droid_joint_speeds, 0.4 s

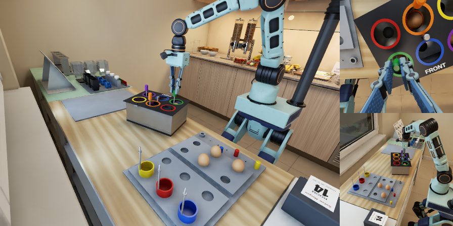R joints -3 28 -49 100 24 63 -67, 423 -272 207, 1 1 -100, 22 -98 0, 17. Torso joints 294. Base. Camera 992 341 491, -59 -67 -45, -77 64 7

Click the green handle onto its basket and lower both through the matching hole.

[-0.01, 0.05, -0.03, 0.03, 0.07, -0.04, -0.05, 1.00, -0.001, 0.000, 0.000, 0.000]
